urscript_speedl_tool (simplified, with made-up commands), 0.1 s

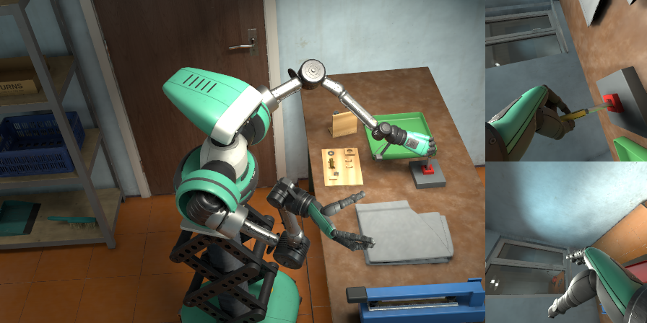R 192 1009 892, 98 -17 -3, 4 39 -92, 96, tips 15 -12 123, 21 106 124, 4 106 125, -13 107 122, -28 104 102. L 569 1423 1582, 70 51 51, -60 2 80, 4, tips 16 -32 124, 16 -57 126, 7 -45 63, -10 -43 56, -22 -42 51. Base. Camera 1574, -7 67 74, 100 10 0

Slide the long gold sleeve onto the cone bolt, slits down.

right: speedl(in_tool([0.000, 0.000, 0.000, 0.00, 0.00, 0.00]), a=5)
right: rq_move(0)
right: set_thumb([0.000, 0.000, 0.000])
right: set_index([0.000, 0.000, 0.000])
right: set_middle([0.000, 0.000, 0.000])
right: set_ring([0.000, 0.000, 0.000])
right: set_little([0.000, 0.000, 0.000])
left: speedl(in_tool([0.043, 0.005, 0.026, 0.00, 0.00, 0.00]), a=5)
left: rq_move(254)
left: set_thumb([0.000, 0.000, 0.000])
left: set_index([0.000, 0.000, 0.000])
left: set_middle([0.000, 0.000, 0.000])
left: set_ring([0.000, 0.000, 0.000])
left: set_little([0.000, 0.000, 0.000])
set_base([0.000, 0.000, 0.00])
